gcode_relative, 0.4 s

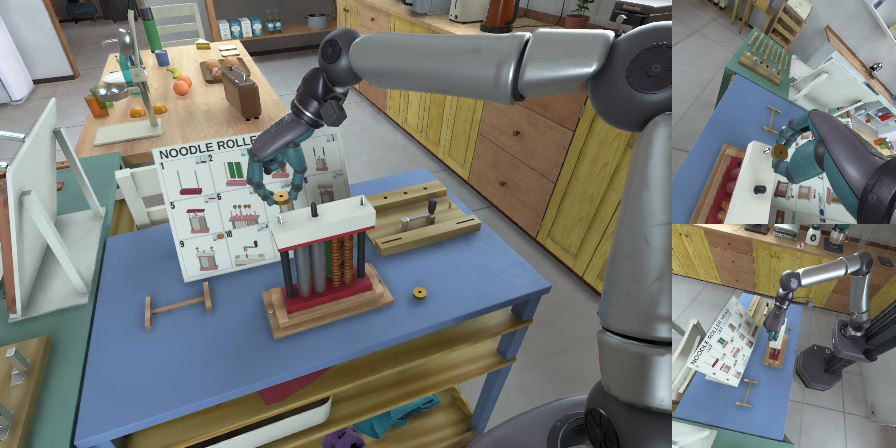R 541 271 280, 0 0 -100, 23 97 0, 21, tips 15 29 124, 24 64 126, 7 65 125, -10 42 56, -22 42 51. Base. Camera -16 361 645, 75 -25 -61, -34 -94 -3

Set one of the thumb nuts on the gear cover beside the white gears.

G91 G1 X-2.5 Y1.9 Z-6.8 A0.0 B-0.1 C0.5 S6.0
